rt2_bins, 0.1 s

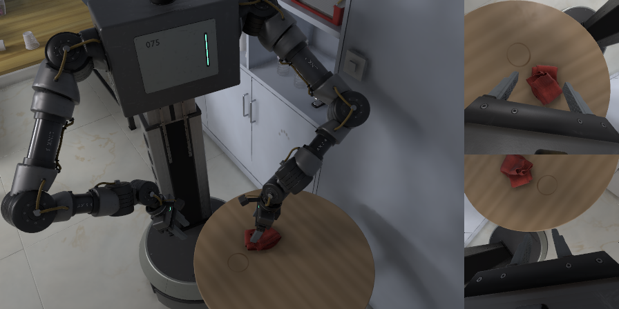R 284 -107 742, 22 42 -88, 89 -47 0, 41. L 364 111 726, -15 -27 -95, -85 53 -2, 89. Base. Camera 1042 -247 1818, -65 28 -70, 42 91 -3

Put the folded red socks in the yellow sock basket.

0 128 128 128 128 128 128 161 127 133 127 127 128 150 24 128 128 128
